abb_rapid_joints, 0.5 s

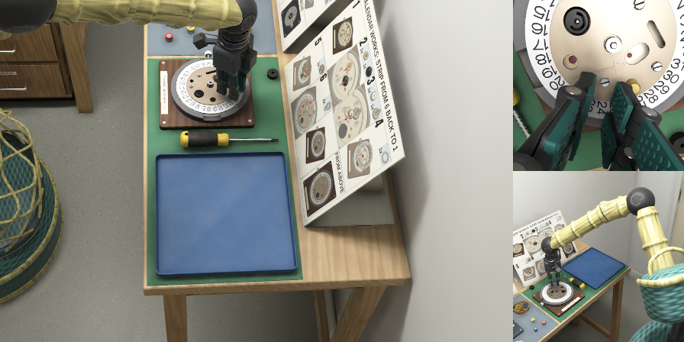R joints 144 26 17 102 -41 -53 -111, 750 -293 67, 1 -1 -100, 68 73 0, 17. Torso joints 556. Camera 477 -1299 1396, 18 50 -85, 97 -23 7
MoveAbsJ [143.9,26.4,17.1,101.7,-40.9,-53.5,-110.7], vmax, fine, tool0;
g_MoveTo 17.5;
Set_torso [556.3];

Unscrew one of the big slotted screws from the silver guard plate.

MoveAbsJ [147.1,15.3,5.2,103.5,-23.0,-46.9,-64.4], vmax, fine, tool0;
